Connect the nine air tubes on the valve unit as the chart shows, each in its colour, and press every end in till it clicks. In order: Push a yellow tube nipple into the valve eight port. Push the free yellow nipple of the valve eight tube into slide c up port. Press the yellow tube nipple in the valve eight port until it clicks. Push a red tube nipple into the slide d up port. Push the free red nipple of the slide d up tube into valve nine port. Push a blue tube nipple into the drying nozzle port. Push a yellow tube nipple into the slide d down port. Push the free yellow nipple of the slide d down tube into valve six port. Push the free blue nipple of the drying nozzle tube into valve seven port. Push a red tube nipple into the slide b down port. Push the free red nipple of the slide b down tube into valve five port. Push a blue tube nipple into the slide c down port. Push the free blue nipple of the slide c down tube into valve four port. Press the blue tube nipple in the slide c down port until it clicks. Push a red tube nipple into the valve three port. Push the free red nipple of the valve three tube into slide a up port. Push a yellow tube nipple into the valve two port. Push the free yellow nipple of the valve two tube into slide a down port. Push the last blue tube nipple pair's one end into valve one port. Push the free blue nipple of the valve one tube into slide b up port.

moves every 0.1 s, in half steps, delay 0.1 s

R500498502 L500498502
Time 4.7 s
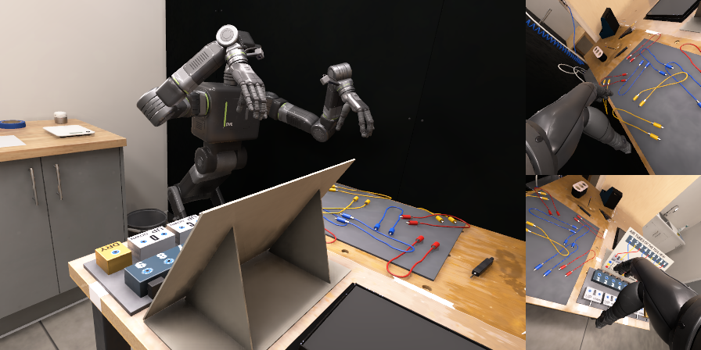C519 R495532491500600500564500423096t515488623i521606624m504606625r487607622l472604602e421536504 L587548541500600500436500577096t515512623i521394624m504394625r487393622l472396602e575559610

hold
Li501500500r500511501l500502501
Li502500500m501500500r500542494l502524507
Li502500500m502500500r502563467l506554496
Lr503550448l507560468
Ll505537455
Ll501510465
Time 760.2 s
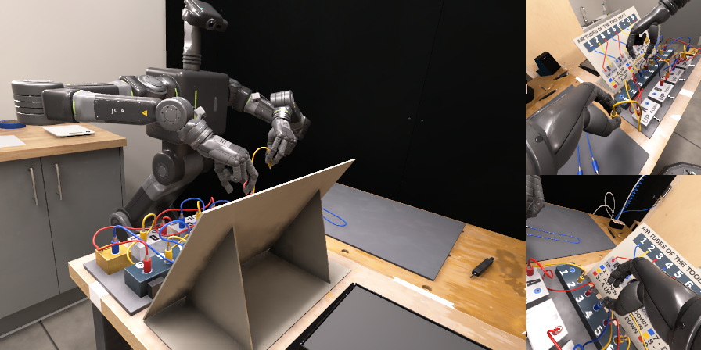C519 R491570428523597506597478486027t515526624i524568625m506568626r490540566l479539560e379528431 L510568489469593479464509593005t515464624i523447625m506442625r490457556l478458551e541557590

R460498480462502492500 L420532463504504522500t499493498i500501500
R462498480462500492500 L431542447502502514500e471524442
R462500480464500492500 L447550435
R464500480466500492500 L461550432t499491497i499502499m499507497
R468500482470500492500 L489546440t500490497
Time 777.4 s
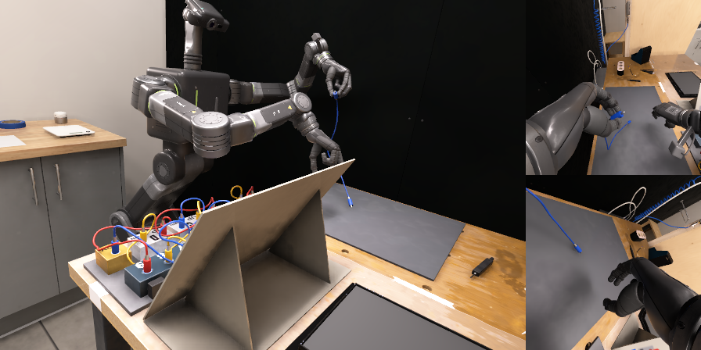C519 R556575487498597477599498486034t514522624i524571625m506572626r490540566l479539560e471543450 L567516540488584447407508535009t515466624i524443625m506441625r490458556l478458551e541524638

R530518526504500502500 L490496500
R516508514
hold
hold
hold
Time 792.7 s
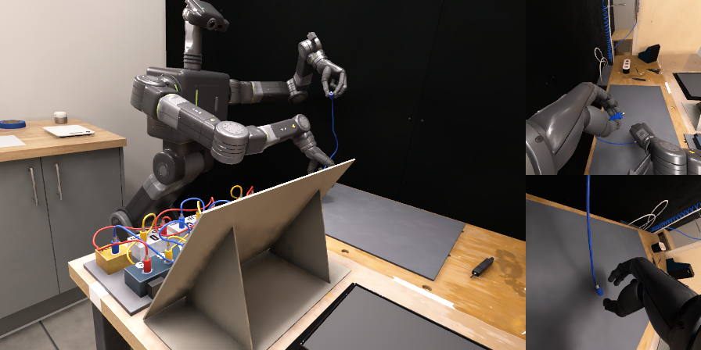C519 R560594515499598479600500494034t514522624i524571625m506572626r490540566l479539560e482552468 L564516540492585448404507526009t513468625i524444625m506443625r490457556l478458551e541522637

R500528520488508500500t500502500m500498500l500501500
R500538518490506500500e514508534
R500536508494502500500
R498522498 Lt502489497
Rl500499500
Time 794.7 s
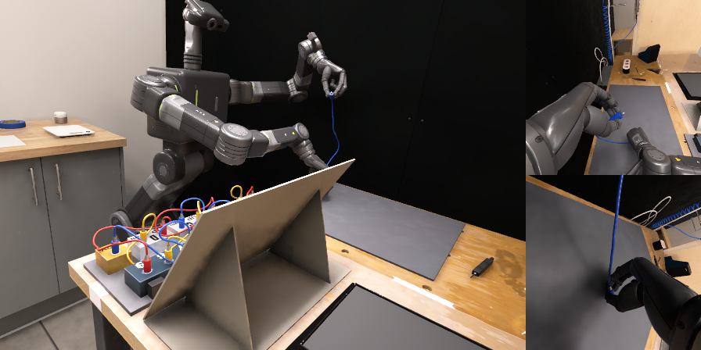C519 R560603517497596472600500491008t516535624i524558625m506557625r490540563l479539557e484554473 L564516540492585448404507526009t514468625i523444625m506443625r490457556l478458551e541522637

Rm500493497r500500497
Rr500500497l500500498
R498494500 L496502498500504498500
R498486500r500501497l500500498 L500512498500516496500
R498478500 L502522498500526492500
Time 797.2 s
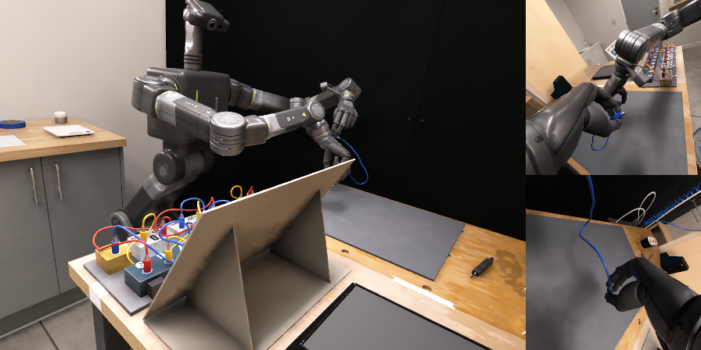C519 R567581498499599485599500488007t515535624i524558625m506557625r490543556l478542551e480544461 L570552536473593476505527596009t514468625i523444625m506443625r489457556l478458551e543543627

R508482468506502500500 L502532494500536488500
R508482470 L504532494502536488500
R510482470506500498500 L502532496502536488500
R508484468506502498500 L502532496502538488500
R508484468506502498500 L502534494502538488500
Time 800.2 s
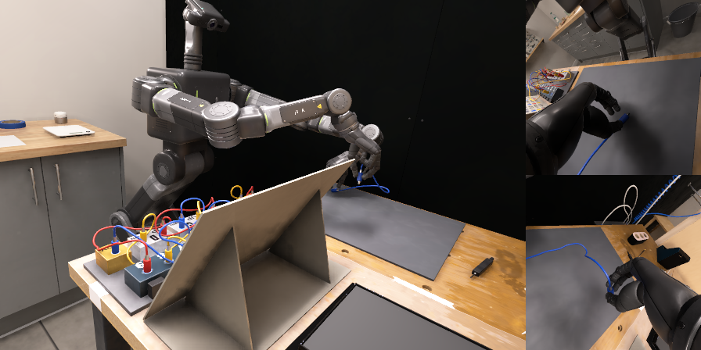C519 R578567470501600503599500485007t514535624i524558625m506557625r490543556l478542551e478537456 L577597532501600500599499510018t515472625i524439625m506439624r490457556l478458551e542544578

L496474498500460496500t500504500i500493500r500501504l500500504
Rt501512496 L496482496498460498500r500501506l501500503
L498484494498460496500m500499500r500501505l501500502
L496488494500460496500r500502503
L496488496500458496500r500500502l500500502
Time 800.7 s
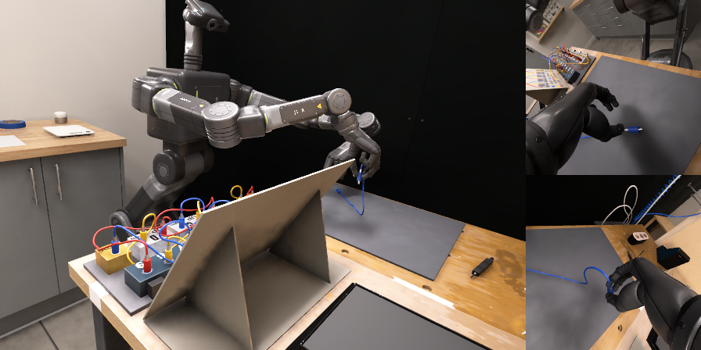C519 R578567470501600503599500485007t515535624i524558625m506557625r490543556l478542551e478537456 L577590531504600501591496542034t515478625i524429625m507429625r490459564l479460556e546545592

L496490496500460496500
L498490496498460496500l500500502
L496490494498460496500
L496490494500458496500
L496490494500460494500e498500534
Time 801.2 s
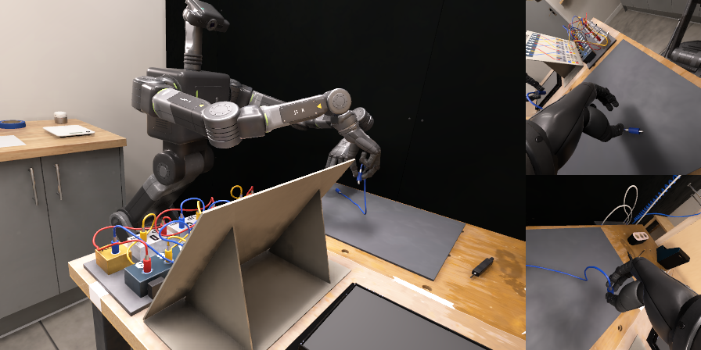C519 R578567470501600503599500485007t515535624i524558625m506557625r490543556l478542551e478537456 L576588530507600503570493571034t515478625i524429625m507429625r490460566l478461559e546548603

L498490494500460494500
L498492496500460496500
L496494494500460496500
L496492494500460496500
L498492494500460494500
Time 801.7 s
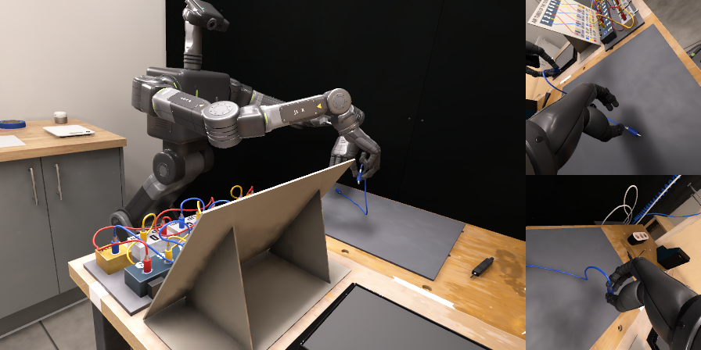C519 R578567470501600503599500485007t515535624i524558625m506557625r490543556l478542551e478537456 L576586529509599506540490591034t515478625i524429625m507429625r490460566l478461559e545549611

L498492494500460496500
L496494494500460496500
L496494494500460496500
L496494494500460494500
L498494496498468496500
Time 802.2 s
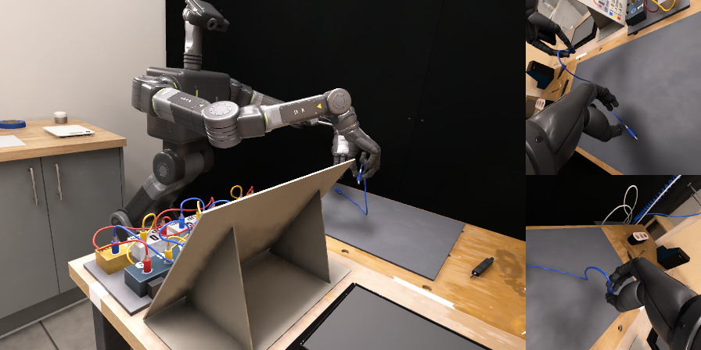C519 R578567470501600503599500485007t515535624i524558625m506557625r490543556l478542551e478537456 L576585527510599510505489599034t515478625i524429625m507429625r490460566l478461559e544549615

L498494498498482498500
hold
hold
hold
L496496496502484498500
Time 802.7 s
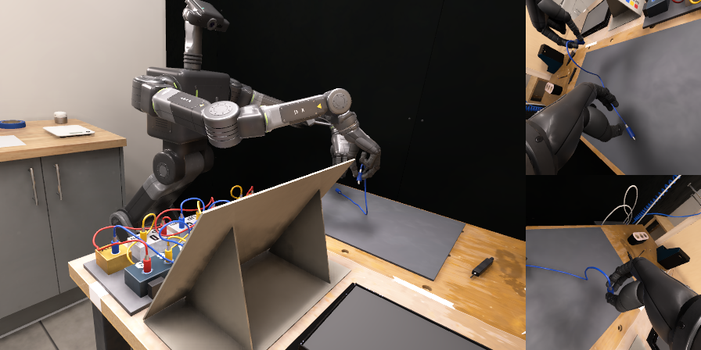C519 R578567470501600503599500485007t515535624i524558625m506557625r490543556l478542551e478537456 L576585527510599511490490599034t515478625i524429625m507429625r490460566l478461559e544549617

L496494494502468496500e504490496
L496494494500460494500
Rt502512496m499492496 L498492494500460494500
L498494494500460496500
R496492502 L498492492500460496500
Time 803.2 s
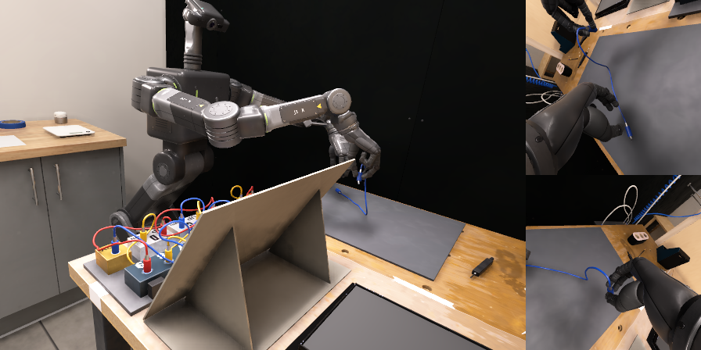C519 R578567470501600503599500485007t515535624i524558625m506556625r490543556l478542551e478537456 L576584526510598514462491592034t515478625i524429625m507429625r490460566l478461559e545548616

R494468508504502500500 L498494494500460496500
R492440516508502498500 L498492494500460494500
R490422524508502498500e506460502 L496494494500460494500
R488420526508500498500 L496492494500460494500
R490422524508500500500 L498494494500460496500
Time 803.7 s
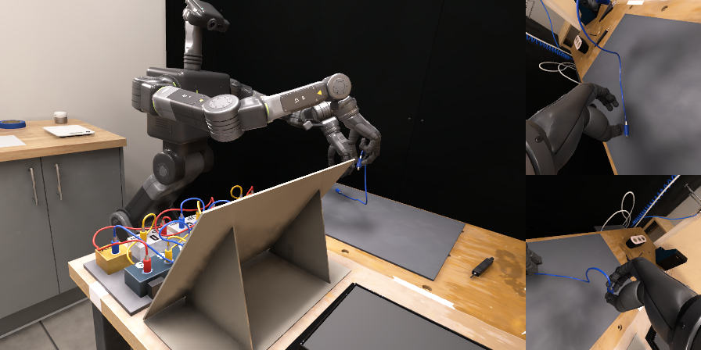C519 R577555474502600508599499484007t515535624i524558625m505556625r490543556l478542551e479533456 L576583524508598517432493573034t515478625i524429625m507429625r490460566l478461559e545548612

R490426522508502500500 L498492494502460496500
R492432518508502500500 L500494494502460496500
R492438514 L500492494500460496500
R492444506506500500500 L498494494500460494500
R492448502506500498500 L496492494500460494500e500494460
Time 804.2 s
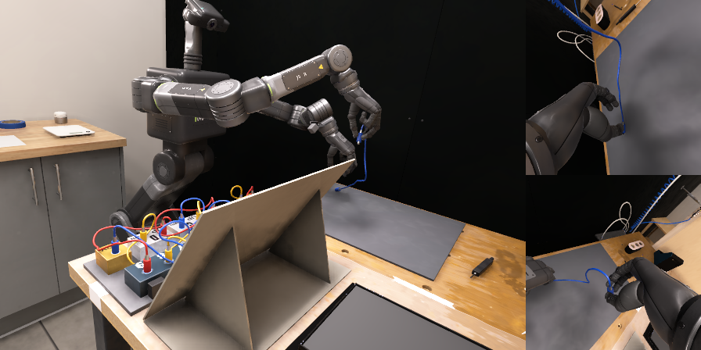C519 R575538479502599514599500483007t515535624i524558625m505556625r490543556l478542551e480524458 L576581523505598519410496544034t515478625i524429625m507429625r490460566l478461559e546548603

R492456490 L498494496502460496500e500492460
R494468478504502500500 L498492496502462496500
R496480470 L498494496502464496500
R496492466 L498494494500470496500
R496496468 L498496496500476496500
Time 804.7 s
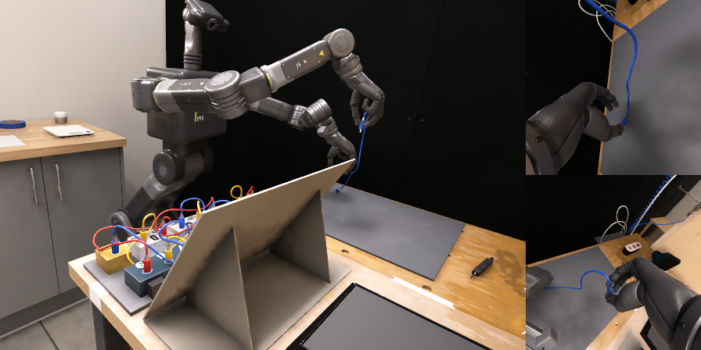C519 R574530475503598517598500482007t515535624i524558625m505556625r490543556l478542551e480519459 L576580522502598521401499511034t515478625i524429625m507429625r490460566l478461559e545547593

R498498470t500512496 L498496498500482498500
R498496474 L498496500500490498500
R498498476
hold
L498498500500500500500
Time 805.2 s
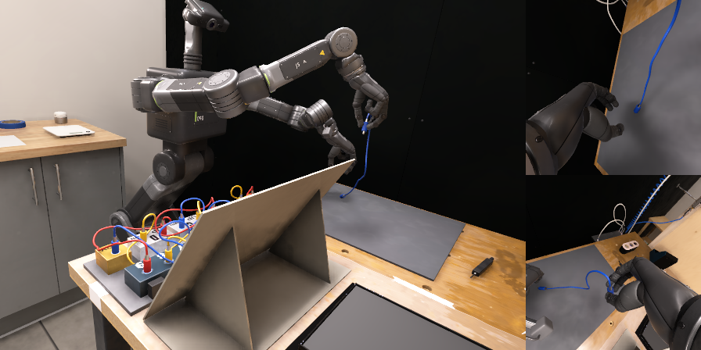C519 R574530467503598517598501482007t515535624i524558625m505556625r490543556l478542551e479518458 L576580521501598521400501501034t515478625i524429625m507429625r490460566l478461559e544548589

hold
hold
R496498500
hold
hold
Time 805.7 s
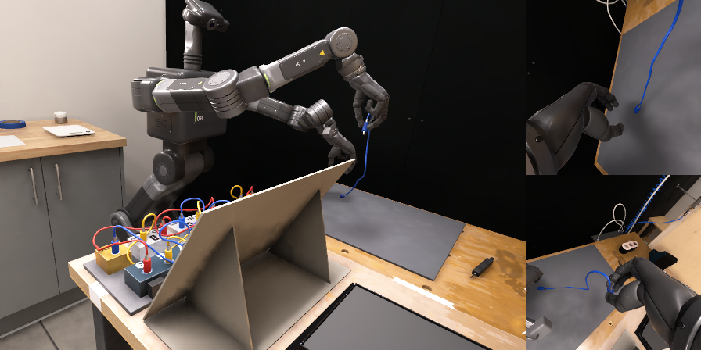C519 R574530467503598517598500482007t515535624i524558625m505556625r490543556l478542551e479518458 L576580521501598521400501500034t515478625i524429625m507429625r490459566l478461559e544548589

hold
hold
hold
hold
hold
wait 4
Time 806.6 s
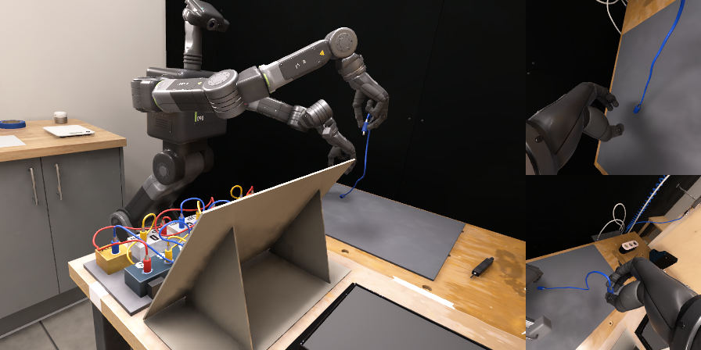C519 R574530467503598517598500482007t515535624i524558625m505556625r490543556l478542551e479518458 L576580521501598521400501501034t515478625i524429625m507429625r490460566l478461559e544548589

hold
L520518502506504508500
L540540502510506514500
L542556498512506516500
Rt499512496i498493498m501494497 L530558494508506512500
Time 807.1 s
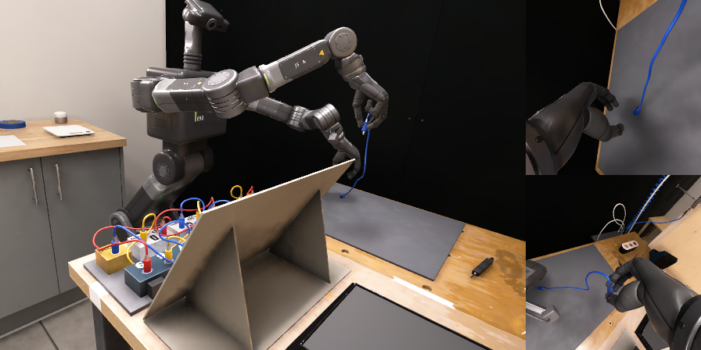C519 R574530467503598517598500482007t515535624i524558625m505556625r490543556l478542551e479518458 L581585522495597526400494503034t515478625i524429625m507429625r490459566l478461559e544548588

L514552492504504506500
R496496502 L500540492
L494522494
hold
L498498500
